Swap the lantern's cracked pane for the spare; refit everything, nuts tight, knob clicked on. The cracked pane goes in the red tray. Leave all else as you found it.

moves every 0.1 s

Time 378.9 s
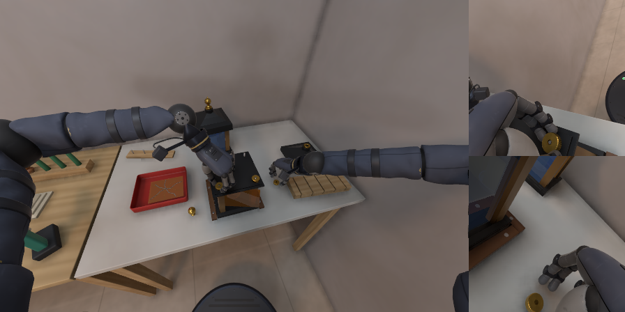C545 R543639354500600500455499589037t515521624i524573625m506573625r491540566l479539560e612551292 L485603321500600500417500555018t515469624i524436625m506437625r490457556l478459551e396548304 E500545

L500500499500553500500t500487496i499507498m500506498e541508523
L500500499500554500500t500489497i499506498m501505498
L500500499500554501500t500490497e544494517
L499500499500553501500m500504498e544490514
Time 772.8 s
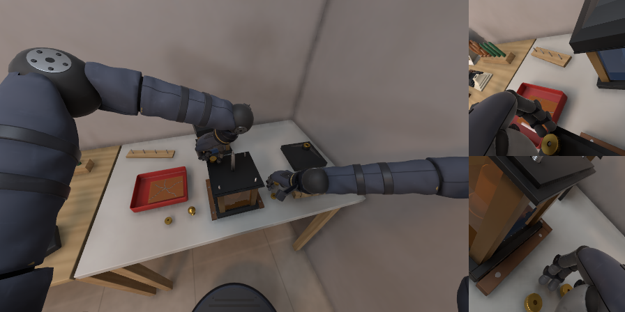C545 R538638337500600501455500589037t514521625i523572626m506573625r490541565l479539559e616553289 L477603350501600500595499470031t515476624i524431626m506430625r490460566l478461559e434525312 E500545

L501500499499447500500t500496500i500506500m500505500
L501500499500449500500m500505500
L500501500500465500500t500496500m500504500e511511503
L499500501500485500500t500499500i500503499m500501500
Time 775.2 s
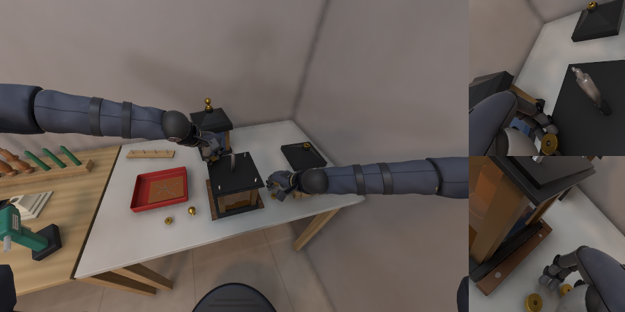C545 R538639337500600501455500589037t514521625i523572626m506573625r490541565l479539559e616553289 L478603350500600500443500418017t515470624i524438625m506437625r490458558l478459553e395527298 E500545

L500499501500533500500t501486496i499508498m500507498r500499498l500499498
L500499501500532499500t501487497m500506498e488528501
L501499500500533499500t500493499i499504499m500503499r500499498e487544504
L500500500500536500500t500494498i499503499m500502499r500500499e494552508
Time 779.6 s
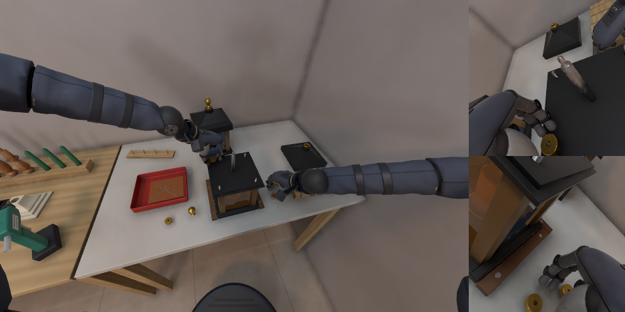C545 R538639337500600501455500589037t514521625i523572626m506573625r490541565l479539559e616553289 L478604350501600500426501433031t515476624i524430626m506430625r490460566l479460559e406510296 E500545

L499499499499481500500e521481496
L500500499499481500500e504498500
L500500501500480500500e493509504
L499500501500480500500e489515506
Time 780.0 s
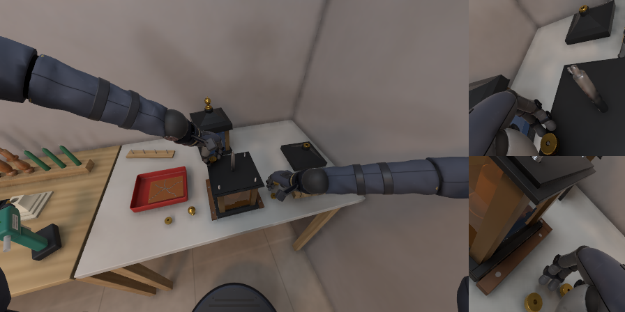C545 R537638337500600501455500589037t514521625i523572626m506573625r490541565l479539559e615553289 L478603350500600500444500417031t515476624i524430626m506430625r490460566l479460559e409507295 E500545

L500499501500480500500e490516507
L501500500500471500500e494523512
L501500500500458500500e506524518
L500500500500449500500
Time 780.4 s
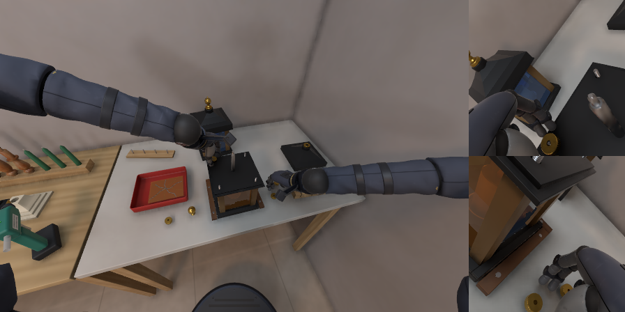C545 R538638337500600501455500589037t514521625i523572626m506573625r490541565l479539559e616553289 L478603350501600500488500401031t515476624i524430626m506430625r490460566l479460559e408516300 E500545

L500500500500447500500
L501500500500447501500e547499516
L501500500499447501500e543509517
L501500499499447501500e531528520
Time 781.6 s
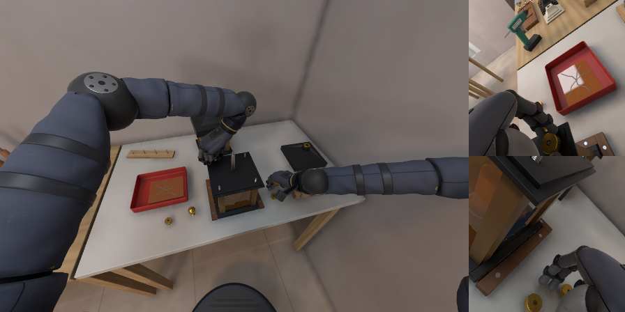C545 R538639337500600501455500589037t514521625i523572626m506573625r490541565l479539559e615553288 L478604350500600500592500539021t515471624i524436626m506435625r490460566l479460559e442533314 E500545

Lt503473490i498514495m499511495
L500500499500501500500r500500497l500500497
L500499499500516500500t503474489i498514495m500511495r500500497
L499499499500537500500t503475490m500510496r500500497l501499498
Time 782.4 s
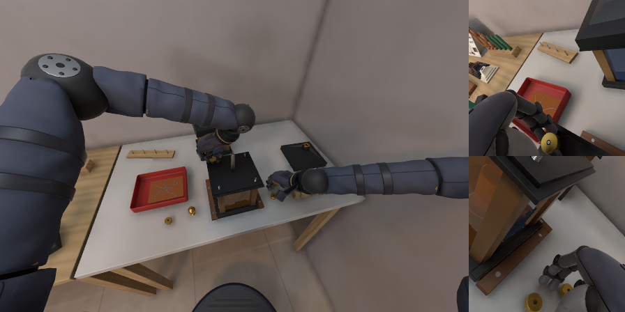C545 R537639337500600501455500589037t514521625i523572626m506573625r490541565l479539559e615553289 L478604350501600500591500458017t516469624i523437625m506437624r491460559l479459554e431525312 E500545

L499499500500553500500t500487496i499508498m500504498l500499498
L500499500501552500500t500489496i499507498m500503498
L500499501501552500500t500488496r499499499l500499499e456498486
L500500501500553500500t500486495i499508497m500505498e454499483
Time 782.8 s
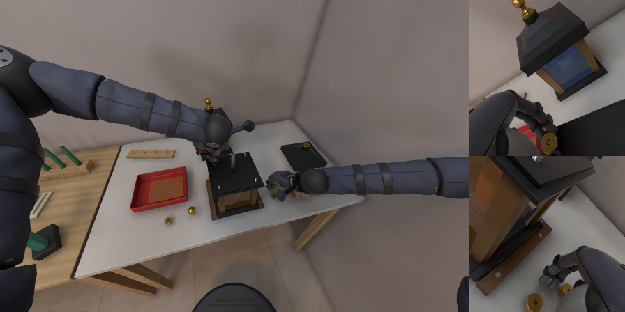C545 R537639337500600501455500589037t514521625i523572626m506573625r490541565l479539559e615553289 L478604350500600500535500407018t515470623i524437625m506436624r490459557l478458552e415522307 E500545

L500499500500553499500t501480493i498510496m500507497r499499499
L500499500500552499500t502474490i498513495m500510496r500499499e457507481
L500499501500547499500t503471488i497515495m500512495
L500499501500539500500t504470487i497516494m500513495e482499488
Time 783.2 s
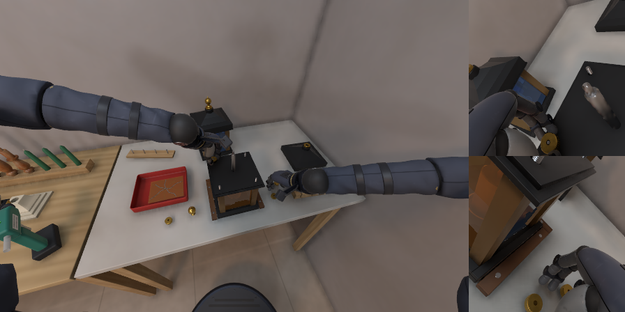C545 R538638337500600501455500589037t514521625i523572626m506573625r490541565l479539559e616553289 L478604349500600500462500407017t515469623i524437625m506437624r490458556l478458551e399524299 E500545

L500499500500534500500t504469487i497517494m500514495
L500499501500532499500t503472489i498516495m500512496r500499500
L501499501500531499500t502475490i498515495e485521499
L501499500501531499500t502479493i499511497m499508497e484537503
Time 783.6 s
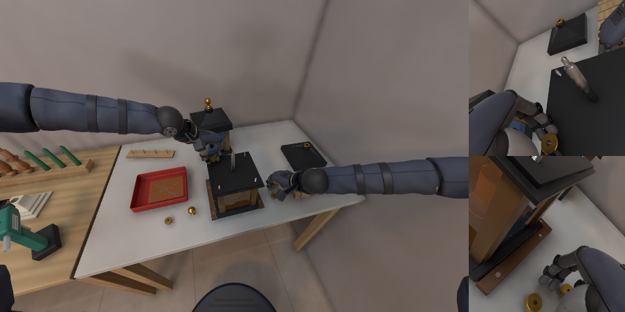C545 R537638337500600501455500589037t514521625i523572626m506573625r490541565l479539559e615553289 L477604350500600500427500431017t515470624i524438625m507437624r490457556l478458551e393528297 E500545

L501499500500531500500t501484496i499508498m499505498l500500499e486547505
L501499500500535500500t500489497i499506498m500503499e492554507
L501500500500540500500t500492498i499504499m500501500e503551511
L500500500500545500500t500494498i499503499m501500500
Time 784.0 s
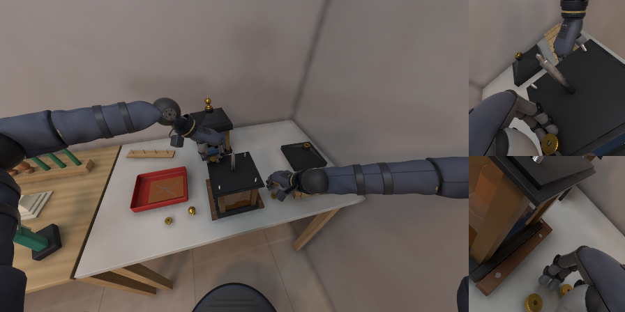C545 R538639337500600501455500589037t514521625i523572626m506573625r490541565l479539559e616553289 L478604350500600500402500481018t515471624i524438625m506437625r490457556l478458551e391548300 E500545

L500500500500550500500t500495499i499502499r500501501l501500501
L501500500499553500500t499496499l501501502
L501500500499553501500t499493498i499505498m500502499e545506525
L501500499500553501500t499488497i499508498m499504498
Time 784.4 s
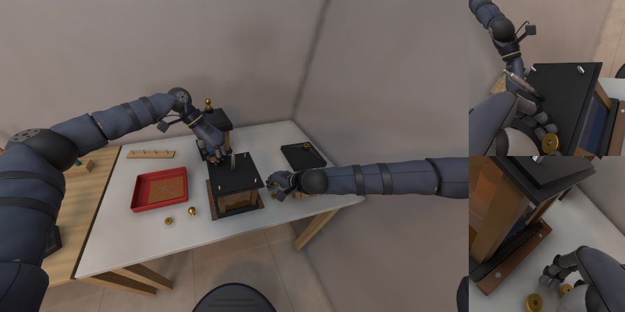C545 R537639337500600501455500589037t514521625i523572626m506573625r490541565l479539559e616553289 L478604350501600500415501552019t516471624i524437625m507436625r490458557l479459552e404555309 E500545

L501499499500554501500t500483495i499510498m499506498e552494521
L501499499500554501500t500479493i498512497m500508497r500499499l500499499
Re500498501 L501499499500554501500t500480493m500508497e551492512
L501500499500554502500t500483495i498511497e547488508
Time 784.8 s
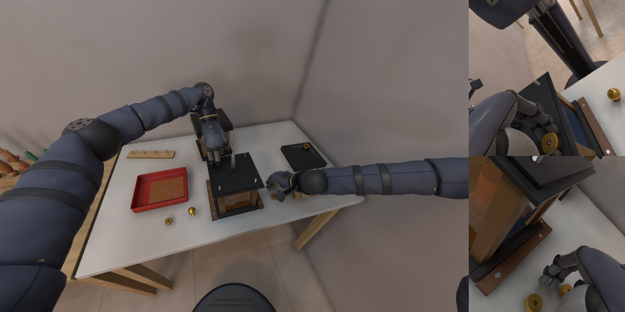C545 R538639337500600500455500589037t514521625i523572626m506573625r490541565l479539559e615553289 L478605350502600501476500597017t515469624i524437626m506437625r490457557l478458551e425554316 E500545

L501499499500554502500t500487496i499509497m500505498e543479505
L501499499500542502500t500493498i499504499m500503499e530478501
L501500499500521502500t500499500i499500500m501500500
L500500499t500501500i499499500m500498500
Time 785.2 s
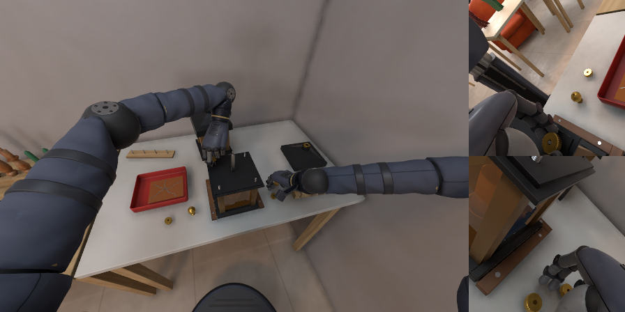C545 R537638337500600501455500589037t514521625i523572626m506573625r490541565l479539559e615552289 L478604350501600500531500595018t516470624i524437626m506437625r490457556l478458551e436546317 E500545

L500500499500501501500t499502500i500498500m500497500
Lt499503500i500496500m500496500
Lt499504499i500493499m500496500r500501502l500501501
Lt499504500i500495499r500502505l500500503
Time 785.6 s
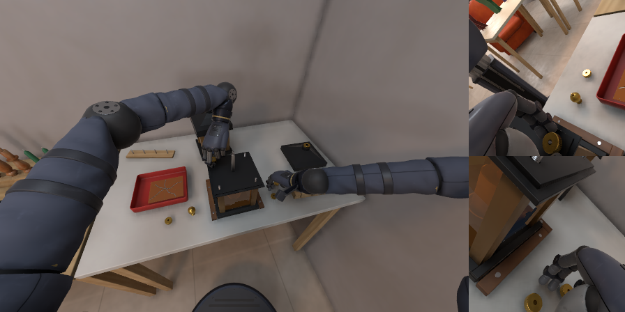C545 R537639337500600501455500589037t514521625i523572626m506573625r490541565l479539559e615553289 L478604350501600500533500595025t516473624i524433626m506433625r490457556l478458551e437546317 E500545

L499500500t500502500i500498499m500498500r500501504l500501503
L499500500500489500500l501503504
L499500500500468500500i500501500r500502504l501502505
L499500500500453500500e471503498
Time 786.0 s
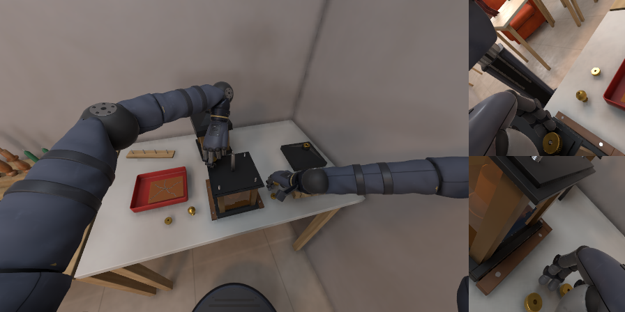C545 R537639337500600501455500589037t514521625i523572626m506573625r490541565l479539559e615553289 L478604350501600500521500598031t515476624i524430625m506431625r490458561l479461555e433547317 E500545

L499500500499448500500r500502503
L499499500500447499500r500500502l500500502e454499491
L499500499500446499500l500500501
L500499499500446499500e449493483
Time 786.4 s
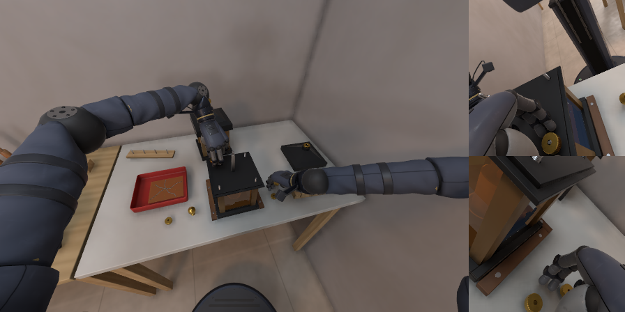C545 R537639337500600501455500589037t514521625i523572626m506573625r490541565l479539559e615553289 L478604350500600501440499580031t515476624i524430625m506430625r490460565l479461559e416547313 E500545

L500499499500447499500
L500499500500447499500e456486477
L500500500500447499500
L500499499500449499500
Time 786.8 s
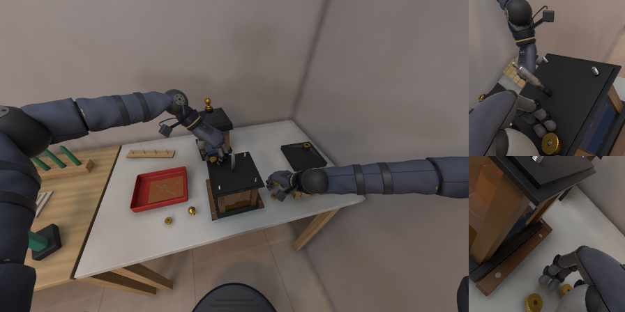C545 R538638337500600501455500589037t514521625i523572626m506573625r490541565l479539559e615552289 L478604350499600500401499515031t515476624i524430625m506430625r490460566l479461560e398542304 E500545

L500499499500454499500e483469481
L500499499500459499500
L500499499501467499500
L501499499500475500500e514462493
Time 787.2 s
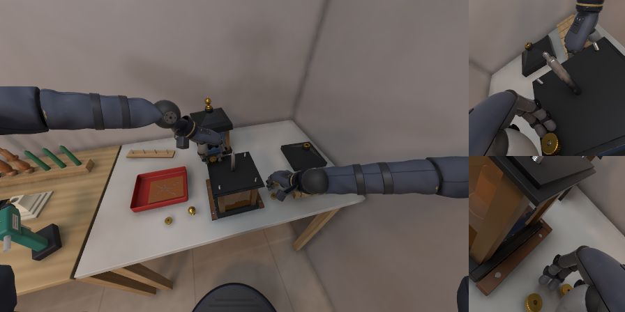C545 R538638337500600501455500589037t514521625i523572626m506573625r490541565l479539559e615552289 L478604350500600500410500456031t515476624i524430625m506430625r490460566l479461560e394527298 E500545

L501500500500479500500
L501500500500480500500e531456495
L500500500500481500500
L499499500500481500500e534465494
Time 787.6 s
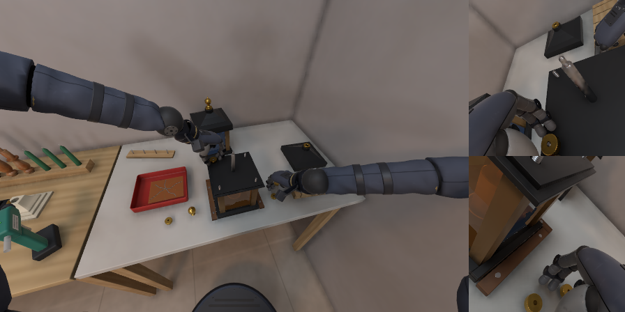C545 R538639337500600501455500589037t514521625i523572626m506573625r490541565l479539559e615553289 L478604350501600500427500432031t515476624i524430625m506430625r490460566l479461560e407510296 E500545

L500500499500481500500e518484497
L500500500500480500500e501502501
L499500501500480500500e492513505
L499500501500480500500e489516506
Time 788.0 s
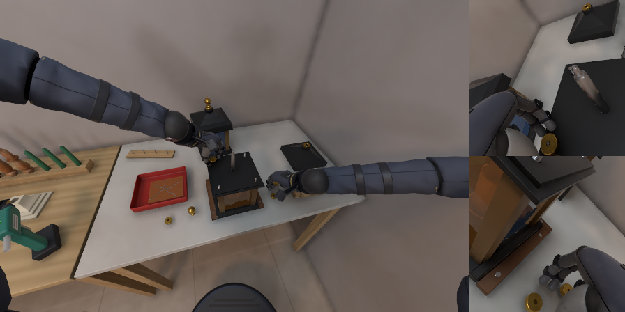C545 R537638337500600501455500589037t514521625i523572626m506573625r490541565l479539559e615552289 L478604350500600500449500414031t515476624i524430625m506430625r490460566l479461560e409508296 E500545

L500499501500478500500e491518508
L501500500500467500500e495526515
L501500500500455500500e511521519
L500500500500448500500
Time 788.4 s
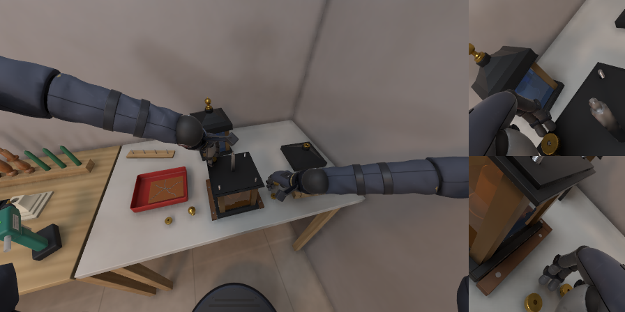C545 R538638337500600501455500589037t514521625i523572626m506573625r490541565l479539559e616553289 L478604350501600500494500400031t515476624i524430625m506430625r490460566l479461560e408517301 E500545

L501500500499447500500
L502500499499447501500e547499515
L501500499500447501500e539514517
L500500499500447501500e529529519
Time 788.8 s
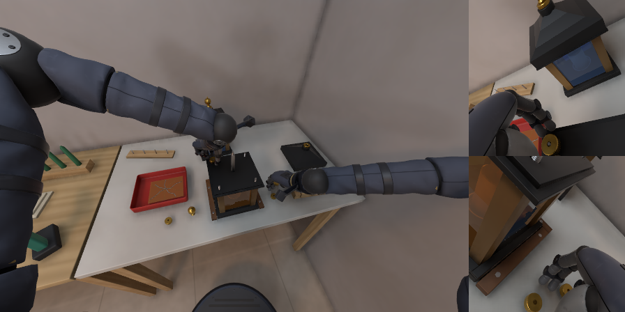C545 R537639337500600501455500589037t514521625i523572626m506573625r490541565l479539559e615553289 L478604350501600500558500419031t515476624i524430625m506430625r490460566l479461560e425520308 E500545

L499502500499447500500
L500501500499447500500e532516510
L501500499499447500500t500497500i500503500m500503500
L501500499499447500500t500496500i500504500m500504500e523516506
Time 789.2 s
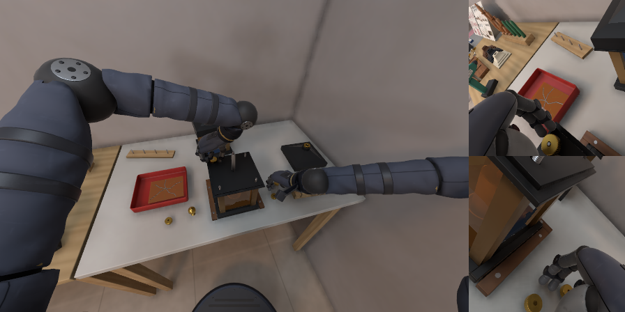C545 R537639337500600501455500589037t514521625i523572626m506573625r490541565l479539559e615553289 L478604350501600501600500493029t515475624i524431625m506431625r490460566l479461560e437529313 E500545

L500501499499451500500t500496500i500504500e519513504
L499500500500470500500t500496500i500504500m500504500
L500500500500489500500t500496499i500502500m500502500
Lt502476492i498511497m499511496r500499498l500500498
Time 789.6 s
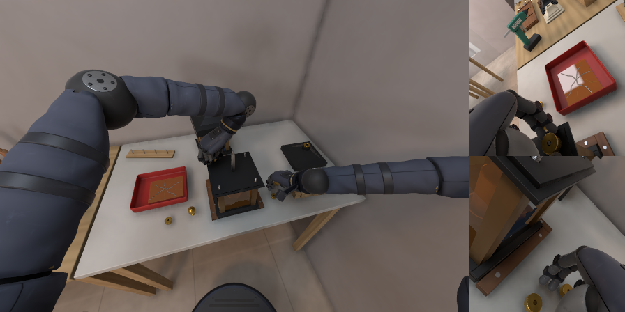C545 R537638337500600501455500589037t514521625i523572626m506573625r490541565l479539559e615552288 L478604350500600500592500539022t515472624i524435625m506435625r490460566l479461560e442532314 E500545

Lt505460480i497519492m499518491r500500497
L500500500500504500500t506458478i497521491m499519490l501500497
L499499500500522500500t505462481i497521492m499518491r500500497
L499499500500541499500t504465484i497519493m499517493r500500497l501499497e488483495
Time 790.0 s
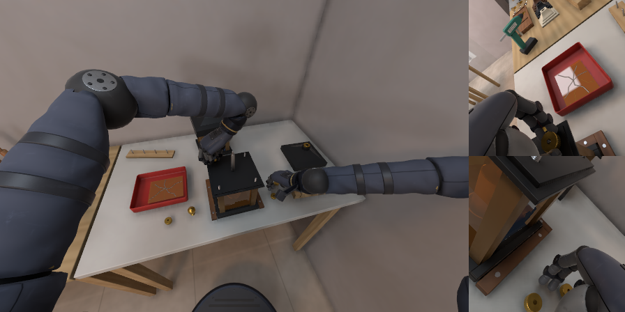C545 R537638337500600501455500589037t514521625i523572626m506573625r490541565l479539559e615552289 L478604350500600500596500527016t516468623i524437625m505437624r491460562l479461557e441531314 E500545

L499499500501551500500t503470487i497516495m500514494
L499499500501553500500t501476491i498512496m501510496r500500497l500500498
L499500500500553500500t500483494i498509497m501507497l500500498
L499500501500552500500t499488496i499506498m501505498r499499497l500500498e461495493
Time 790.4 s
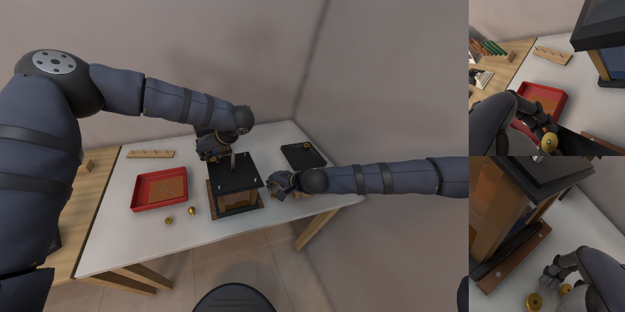C545 R537638337500600501455499589037t514521625i523572626m506573625r490541565l479539559e615553289 L478604350500600500588500453017t516469624i524437625m505438624r491460559l479460554e431524311 E500545

L499499501500552500500t499492498i499504499m501503499l500499498
L500500501500553500500t499493498i499503499m501502499
L500500501500553500500t499490498i499504499m500503499r500499499l500499499e454500485
L500499500500552499500t500485496i499507498m500505498r500498499l500499499
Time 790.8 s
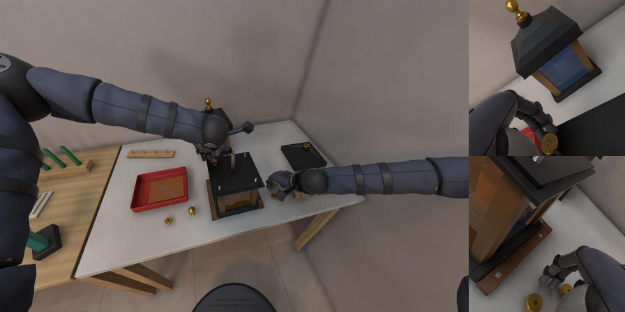C545 R538639337500600501455500589037t514521625i523572626m506573625r490541565l479539559e615553289 L478604350500600499529499404019t515471624i523437625m506437625r490459557l478459552e413524307 E500545

L500500500500552499500t501481494i499508498m500507497e455505481
L500500500501552499500m500508497
L500499500501546499500i499509497m500508497
L500500500500539500500e482504489
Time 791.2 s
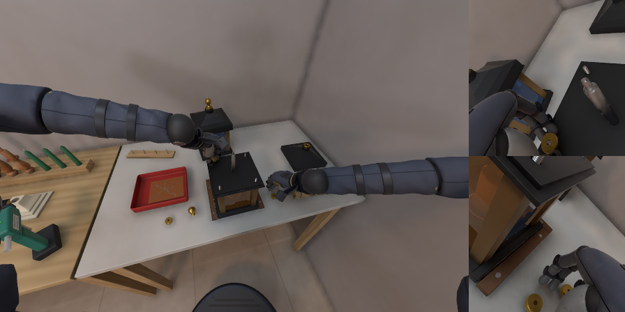C545 R538639337500600501455500589037t514521625i523572626m506573625r490541565l479539559e616553289 L478604350500600500458500409018t515469624i524437625m506437625r490458556l478458551e397527299 E500545

L501500500500535500500t500484495i498508497
L501499501500534499500t500485496i498508498
L501499501501533499500m500507497e487525500
L501499500501533500500t501484495i499507498e488540504
